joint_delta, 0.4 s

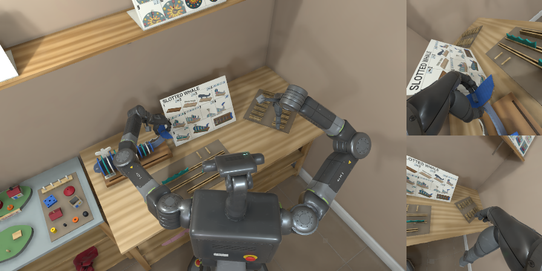R joints 112 38 -57 106 83 -115 63, 409 -157 516, 0 0 -100, 100 0 0, 96, tips 15 -12 123, 21 106 124, 4 106 125, -13 107 122, -28 104 102. L joints 76 49 -73 47 113 -70 -68, 589 396 152, 2 0 -100, -53 85 0, 40, tips 16 -17 124, 23 -72 125, 6 -70 125, -10 -43 55, -22 -42 51. Torso joints 322. Base. Camera -366 35 1360, 61 9 -79, 8 -100 -4

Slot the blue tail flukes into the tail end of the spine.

Rt500500500 L501498500496500498499499t500501500i500499500m500499500r500500500l500500500 B500500500
